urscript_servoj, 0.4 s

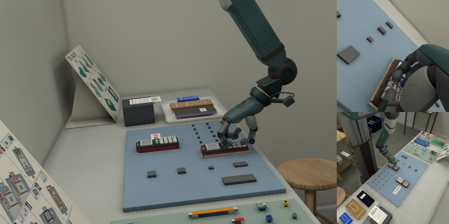R joints -10 99 111 -74 0, 375 70 830, 13 2 -99, 98 17 13, 9, tips 17 30 103, 17 66 108, 6 43 74. Torso joints 951. Camera 462 1191 1249, 8 -96 -26, -99 -5 -9
servoj([-0.1725, 1.7210, 1.9453, -1.2988, 0.0017])
rq_move(230)
set_thumb([0.017, 0.030, 0.103])
set_index([0.017, 0.066, 0.108])
set_middle([0.006, 0.043, 0.074])
set_torso([0.951])

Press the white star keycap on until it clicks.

servoj([-0.1707, 1.7606, 1.8889, -1.2811, 0.0016])
rq_move(221)
set_thumb([0.018, 0.026, 0.108])
set_index([0.017, 0.066, 0.107])
set_middle([0.006, 0.044, 0.074])
set_torso([0.950])
